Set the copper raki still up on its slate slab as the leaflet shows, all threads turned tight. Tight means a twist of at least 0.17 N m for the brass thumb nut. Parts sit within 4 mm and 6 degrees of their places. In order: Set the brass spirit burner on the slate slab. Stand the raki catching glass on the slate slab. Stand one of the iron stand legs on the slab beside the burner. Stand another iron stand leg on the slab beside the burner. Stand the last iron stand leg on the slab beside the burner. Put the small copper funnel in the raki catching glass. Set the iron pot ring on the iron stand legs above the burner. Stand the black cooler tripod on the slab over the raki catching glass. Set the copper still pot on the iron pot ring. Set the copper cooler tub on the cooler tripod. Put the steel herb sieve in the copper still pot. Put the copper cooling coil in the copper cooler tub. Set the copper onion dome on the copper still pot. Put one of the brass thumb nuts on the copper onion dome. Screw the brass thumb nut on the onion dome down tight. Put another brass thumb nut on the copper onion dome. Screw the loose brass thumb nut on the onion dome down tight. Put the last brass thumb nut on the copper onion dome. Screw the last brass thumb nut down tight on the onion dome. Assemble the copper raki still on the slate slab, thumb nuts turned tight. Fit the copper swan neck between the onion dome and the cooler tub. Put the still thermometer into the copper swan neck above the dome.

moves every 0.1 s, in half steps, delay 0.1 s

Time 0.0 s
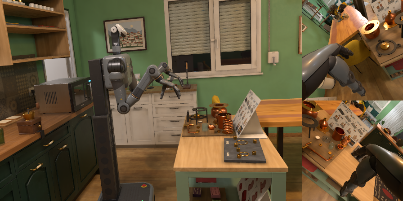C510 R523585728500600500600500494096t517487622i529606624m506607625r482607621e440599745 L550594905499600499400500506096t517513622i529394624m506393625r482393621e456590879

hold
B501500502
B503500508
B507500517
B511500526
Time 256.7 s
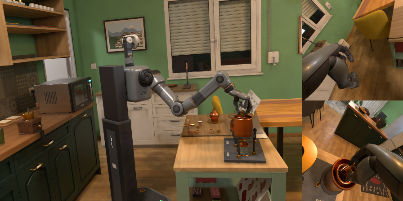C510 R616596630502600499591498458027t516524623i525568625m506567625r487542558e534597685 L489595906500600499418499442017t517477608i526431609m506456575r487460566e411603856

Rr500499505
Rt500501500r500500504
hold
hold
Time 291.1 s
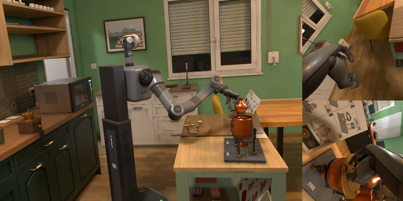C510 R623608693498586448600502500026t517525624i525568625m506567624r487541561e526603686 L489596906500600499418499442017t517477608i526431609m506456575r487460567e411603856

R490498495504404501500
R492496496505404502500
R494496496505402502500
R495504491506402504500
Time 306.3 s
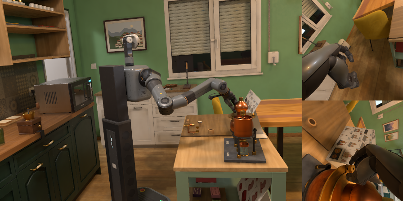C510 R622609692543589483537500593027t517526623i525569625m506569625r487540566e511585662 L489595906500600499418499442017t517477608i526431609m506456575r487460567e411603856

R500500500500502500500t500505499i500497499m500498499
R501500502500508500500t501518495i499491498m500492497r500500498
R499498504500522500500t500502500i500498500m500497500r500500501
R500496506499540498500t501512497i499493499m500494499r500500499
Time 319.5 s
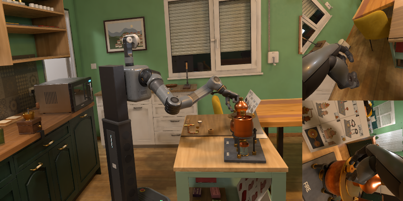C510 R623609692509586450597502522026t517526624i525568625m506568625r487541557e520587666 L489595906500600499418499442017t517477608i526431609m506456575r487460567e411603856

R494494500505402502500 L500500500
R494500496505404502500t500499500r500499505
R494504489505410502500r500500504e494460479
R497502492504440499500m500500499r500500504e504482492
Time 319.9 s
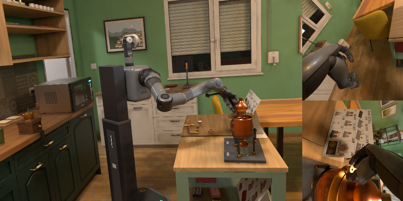C510 R622609692536588471560502580026t517526624i525568625m506569625r487540562e509578658 L489595906500600499418499442017t517477608i526431609m506456575r487460567e411603856

hold
hold
hold
hold
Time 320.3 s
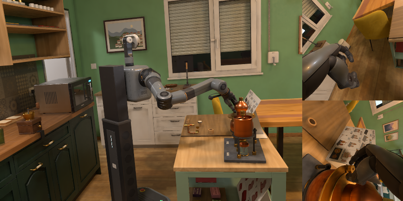C510 R622609692543588483537500593027t517525624i525568625m506569624r487540566e510576657 L489595906500600499418499442017t517477608i526431609m506456575r487460567e411603856

hold
R499500498500502500500t500504500i500496500m500496500
R498500501500508500500
R499498504500520500500t500502500i500499500m500498500
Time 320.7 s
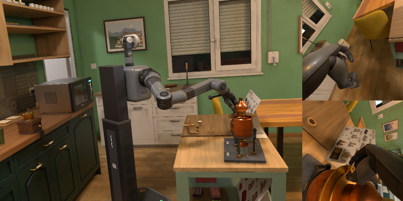C510 R622609691543589482538500592024t517527624i525567625m506567624r487540566e509576657 L489595906500600499418499442017t517477608i526431609m506456575r487460567e411603856

R500498506500536500500t501508498i500496499m500498499r500500499
R503496508497560499500t502516495i499492497m500494497r500500497
R506494511497582497500t502521493i499490497m500492497e515532518
R508494510496592495500m500491497r500500497e537542531
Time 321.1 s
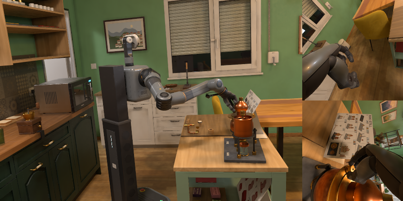C510 R622609692534588467567502574018t517531623i525564624m506565624r487540565e509577657 L489595906500600499418499442017t517477608i526431609m506456575r487460566e411603856

R509496507496596495500t502521493i499489497m500489496r500500497
R508494505495598498500m500490496
R508492505495598498500t502520493r500500497
R509498501494598500500t502517494i499490497m500492497r500500497
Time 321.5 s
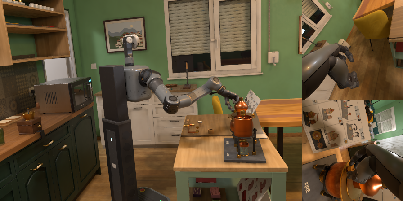C510 R623609693505586450599502513017t517531623i525564624m506565624r487540561e520585665 L489595906500600499418499442017t517477608i526431609m506456575r487460567e411603856

R510502498494594500500t502515496i499492498m500494498
R506500498496562499500t502513496i499493498r500501498
R502500499498524501500t502512497i500494498m500495498r500501498
Rt502510497i500495498m500496498
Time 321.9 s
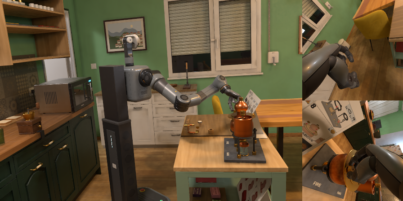C510 R624609693478585452591501459017t516530623i525563624m506565624r487541558e537587678 L489596907500600499418499442017t517477608i526431609m506456575r487460567e411603856

Rt502509498i500496499r500501499
Rt501507498i500496499m500497499
R499500498500498500500t500502500i500498500m500499500
R501502496500494500500t500499500i500499500m500500501r500499501
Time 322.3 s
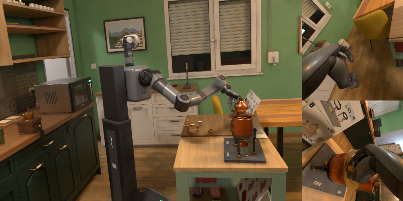C510 R624609693477585452591501459018t517530623i525564624m506565624r487542557e538587678 L489596906500600499418499442017t517477608i526431609m506456575r487460567e411603856

R498500494500480500500t500499500i500501500m500501500
R494500496500462500500t500499500i500502500m500502500
R490498497502436499500t500499500i500503500m500503500e437488444
R490496497504414501500t499499500m500502500e414484434
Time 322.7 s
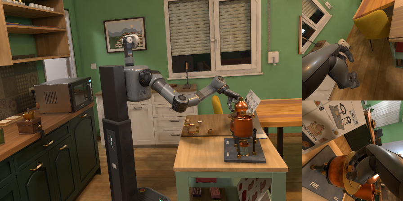C510 R624609693485585449596501473022t517528624i525565624m506566624r487541558e534586674 L489596907500600499418499442017t517477608i526431609m506456575r487460567e411603856

R490496495504404501500e405484439
R490498495506402500500e409480450
R493496498504402501500
R494494500504404501500
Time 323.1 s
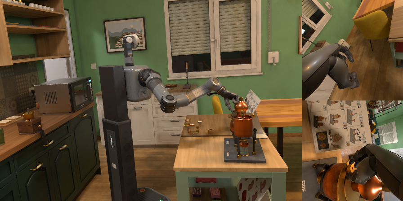C510 R623609692521587456589502546025t516527624i525568625m506568624r487541558e516582662 L489595906500600499418499442017t517477608i526431609m506456575r487460567e411603856

R494498496505406502500e472452470
R494504489503410503500t501498500r500500504
R497502492503438501500i500501500r500499506
R499498498504472499500
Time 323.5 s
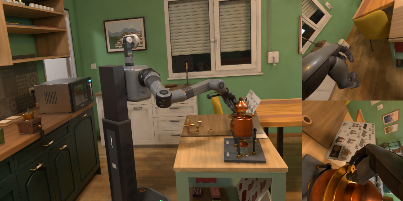C510 R622609691542589479542501591025t516526624i525568624m506568624r487541560e509573656 L489595906500600499418499442017t517477608i526431609m506456575r487460567e411603856

Rr500500504
Rr500500503
R500500500
hold
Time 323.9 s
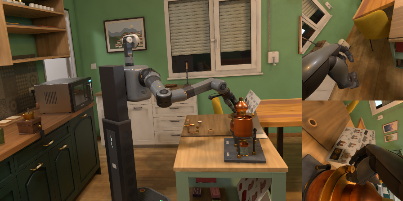C510 R622609692543589483536500593027t517525624i525568624m506568624r487540565e509573656 L489596906500600499418499442017t517477608i526431609m506456575r487460566e411603856

Rt500504500i500497500m500496500r500500501
R500500500500504500500t500505500i500496500
R501498502500510500500i500496500m500496500
R499498504500522500500t500506499m500498499
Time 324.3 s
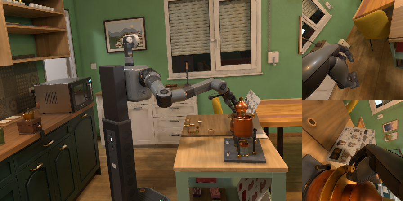C510 R622609691543589482538500592021t517528624i525566625m506566625r487540566e509573656 L489595906500600499418499442017t517477608i526431609m506456575r487460567e411603856

R502498506497540499500t501514495i500495498m500494497r500500497
R503496509497564499500t502518494i500493498m500493497
R507492512497582497500t502515495r500500497e520534518
R509494512496590495500t502517495i499492498m500492497r500500497
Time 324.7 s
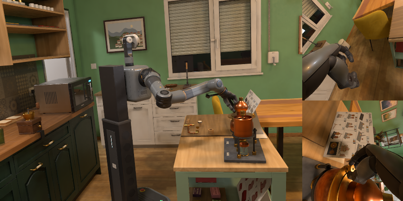C510 R622609692533588467569502573017t517531623i525565624m506565624r487540564e509574656 L489595906500600499418499442017t517477608i526431609m506456575r487460567e411603856

R509496507496596495500t502518493i499491497m500491496r500500497
R508492505495598498500t502520493i499490497m500490496r500500497
R508492505495598498500t502518494i499491497m500491497r500500497
R510496503496598499500
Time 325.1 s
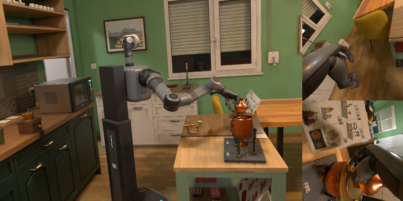C510 R623609692508587451598502520017t517531623i525564624m506564624r487540561e521581663 L489595906500600499418499442017t517477608i526431609m506456575r487460566e411603856

R509500501494592500500t502517495i499492498m500492497r500501498
R506500500494558502500t502516495r500501498
R503498501498522501500t502515496i499493499m500493498
Rt502514496i500494498r500501499
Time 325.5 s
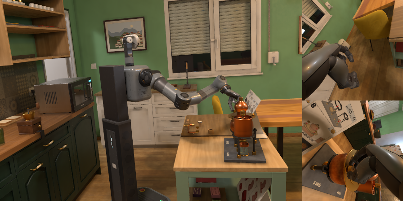C510 R624609693478584451592501460017t516530623i525564624m506564624r487541558e538583676 L489596907500600499418499442017t517477608i526431609m506456575r487460567e411603856

Rt502512497i500495499m500494498
Rt502508498i500496499m500496498
R499500498498498501500t500503499i500498500m500499499
R498500494500494500500t499500500i500501500m500501500r500499500
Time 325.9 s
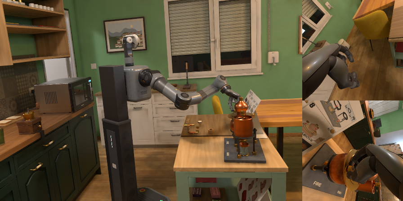C510 R624609693478585452591501459018t517530623i525565624m506564625r487542557e538583676 L489595906500600499418499442017t517477608i526431609m506456575r487460567e411603856

R497500497502478499500t500499500
R495500498503458501500t500499500i500502500m500502500
R492498496503434501500t500498500i500502500m500503500e435484445 L499498498
R490496497504414501500t499498500i500503500m500503500
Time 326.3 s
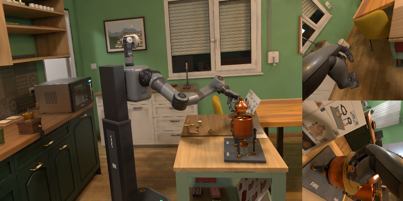C510 R624609693489585449598502481022t517528623i525566625m506566625r487541557e534583672 L489596907500600499418499442017t517477608i526431609m506456575r487460567e411603856

R488496496504406501500i500502500
R490498495504404501500
R492498496504402501500
R495496498505404502500
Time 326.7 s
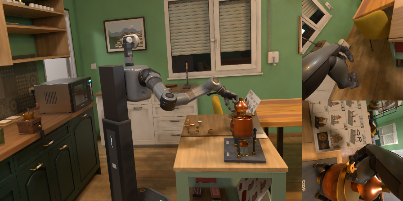C510 R622609692522587456588502548026t516526623i526569625m506569625r487541557e515579660 L489595906500600499418499442017t517477608i526431609m506456575r487460567e411603856

R496500495505408502500r500500501
R497504491505414502500t501499500r500499505
R497504492504440501500r500500507
Rr500500507
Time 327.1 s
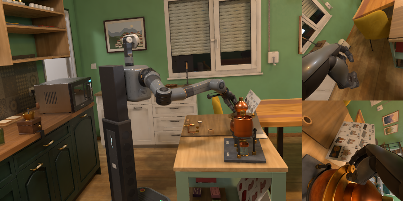C510 R622609691542589480541501591026t516526623i526569625m506569625r487540560e509569654 L489595906500600499418499442017t517477608i526431609m506456575r487460567e411603856

Rr500500505
R501500502500500500500
hold
R500500500t500501500i500499500m500498500r500500501
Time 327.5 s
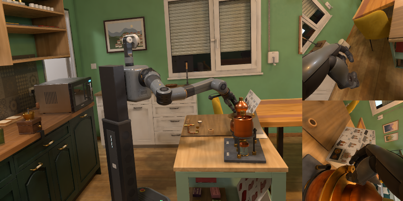C510 R622609691543589483536500593027t517525623i526569625m506569625r487540566e509569654 L489595906500600499418499442017t517477608i526431609m506456575r487460567e411603856

R500500500500502500500m500499500
R500500500500504500500t501513497i500494499m500494498r500500499
R499498503500516500500t500503500i500497500m500497500r500501500
R500498506500530500500t500508498i500496499m500495498r500500499
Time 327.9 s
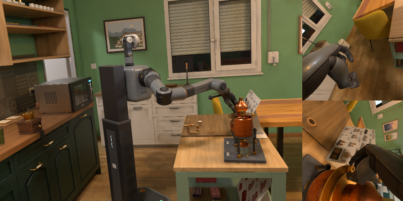C510 R622609691543589482539500592019t517530623i525566624m506566624r487540566e509569654 L489595906500600499418499442017t517477608i526431609m506456575r487460567e411603856

R503496509497552499500t502520493i499490497m500489496r500500498
R504494511497570499500t504532486i499485495m500485493r500500497e510522509
R506492511497584497500t504529488i499487496r500500497e525540521
R507494508496592495500t504528489i499487496m500486494r500500497
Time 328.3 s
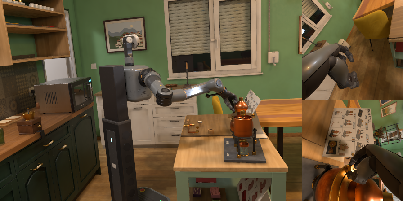C510 R622609692531588464573502568016t517531622i525564624m506564624r487540564e510571655 L489595906500600499418499442017t517477608i526431609m506456575r487460567e411603856

R508494505494598496500t504525490i499488496m500487495r500500497
R508492505495598498500t503522492i499489497m500489496r500500497
R508494504495598498500t502518494i499491498m500491497r500500497
R509500501494598500500t502514496i499493498m500492497
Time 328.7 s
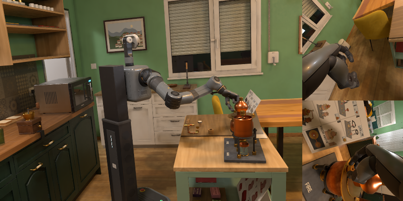C510 R623609693505586450599502513016t517532623i525564624m506564624r487540561e523578663 L489595906500600499418499442017t517477608i526431609m506456575r487460567e411603856

R508502499494580500500t501511497i500494499m500494498r500501497
R504500501496542499500t501508498i500496499m500495498
R500500500498512501500t501508498i500497499m500496498
Rt502507498i500498499r500501499
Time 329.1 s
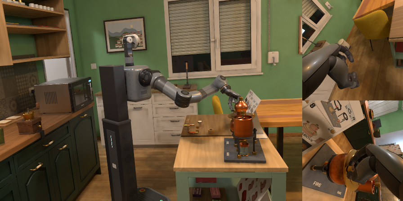C510 R624609693478584451591501459018t516530623i525564624m506565625r487541557e539579674 L489596907500600499418499442017t517477608i526431609m506456575r487460567e411603856

Rt502508498i500497499r500502499
Rt501504499i500498500m500497499r500501500
R499500496500498500500t499500500i500499500m500499500r500499500
R499500496502488499500t499499500i500501500m500501500
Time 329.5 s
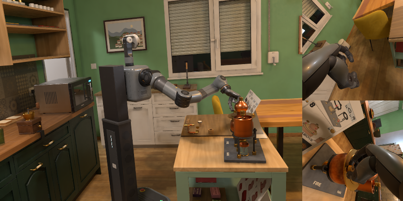C510 R624609693477584451591501460018t517530623i525565624m506565624r486543556e539579674 L489596906500600499418499442017t517477608i526431609m506456575r487460567e411603856

R497500497502470499500t499498500m500502500
R495498498502448499500t500498500i500502500m500503500e451486454
R490496497503426501500i500502500
R490496497504410501500t500499500
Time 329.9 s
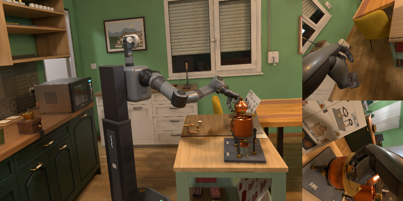C510 R624609692492585448599501487023t517527623i525567624m506567625r487541557e533578668 L489596906500600499418499442017t517477608i526431609m506456575r487460567e411603856

R490498495504404501500
R492498495504404501500e414476457
R495496498504404501500r500500502
R495496498505406502500i500499500
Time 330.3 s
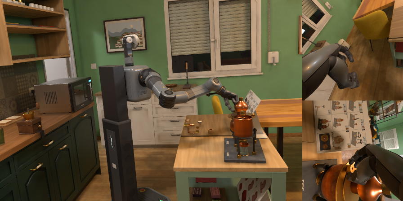C510 R623609692525587458584502554025t517527623i525568624m506568625r487541557e514575658 L489595906500600499418499442017t517477608i526431609m506456575r487460567e411603856

R495502493505412502500t500499500r500499503e482456481
R497504491503424503500i500501500r500499505
R498502494503452501500i500501500r500499506
Rt500499500r500500506
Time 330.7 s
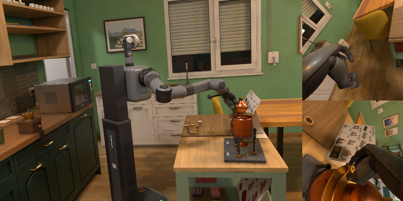C510 R622609691541589479544501590025t517526623i525568624m506568625r487540560e509566653 L489595906500600499418499442017t517477608i526431609m506456575r487460567e411603856

hold
R500500500
Rt500502500i500498500m500497500r500500501
R500500500500504500500t500504500i500496500m500496500r500500501
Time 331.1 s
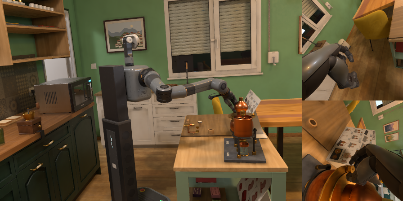C510 R622609691543589483536501593027t517525623i525569624m506568625r487540566e510566653 L489595906500600499418499442017t517477608i526431609m506456575r487460567e411603856

R501500502500508500500
R499500504500520500500t501503500i500499500m500498499
R500498506499536498500t502513496i500495498m500493497r500500498
R503496508499556498500t502520493i499492497m500490495r500500497
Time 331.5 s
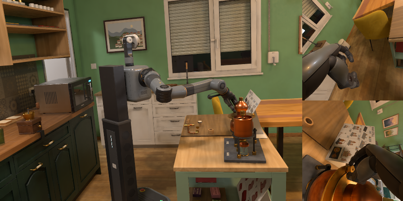C510 R622609692541589478546501589020t517528623i525565624m506565625r487540567e509565653 L489595906500600499418499442017t517477608i526431609m506456575r487460567e411603856

R504494511497572497500t502521493i499491497m500490496
R506494511497584497500t502522492i499490497m500489495r500500497
R507496508496592495500t503525490i499488496m500487494r500500497
R508494505494596496500t503524491i499489497m500487495
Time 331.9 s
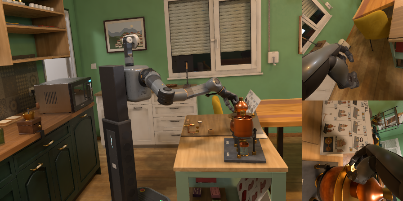C510 R622609692526588460581502558017t517531623i525564624m506564624r487540563e512569655 L489595906500600499418499442017t517477608i526431609m506456575r487460567e411603856

R508492505495598498500i499488497m500486495r500500497
R510494503495598498500t502522492m500487495
R511500500494598500500t502520493i499489497m500488495r500501497
R506502500494574500500t502517495i499492498m500491497
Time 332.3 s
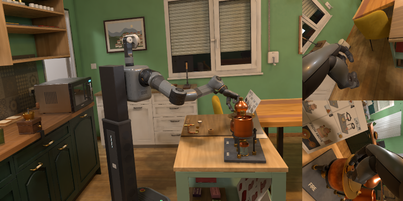C510 R623609693490586449598501482016t517531623i525564624m506564624r487540560e530573664 L489595906500600499418499442017t517477608i526431609m506456575r487460567e411603856

R502500499496534501500t501513496i500494498m500493497r500501498
Rt501510498i500496499m500494498r500501498
R497500499t501508498i500497499m500495498
R497500499500500500500t501506498r500501499
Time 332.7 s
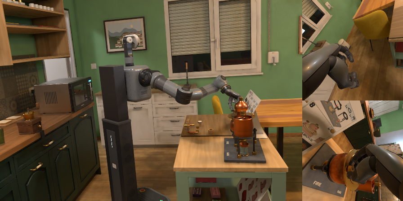C510 R624609693477584451591501459017t517531623i525564624m506564625r487542557e540574672 L489595906500600499418499442017t517477608i526431609m506456575r487460567e411603856

R499500498500498500500t500503499i500498500m500497499
R501500496500496500500t499500500i500499500m500499500r500499501
R499500496502484499500t500499500i500501500m500501500r500499501
R495500498502468499500t500499500i500502500m500502500
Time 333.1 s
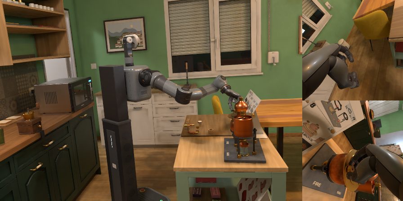C510 R624609693478584451592501461019t517529623i525564624m506565625r487542557e539574671 L489596907500600499418499442017t517477608i526431609m506456575r487460567e411603856

R492498496502444499500t500499500i500503500m500503500
R490496497504420501500t500499500i500503500m500503500
R490496495504408501500t500499500
R490498495504404501500i500500499
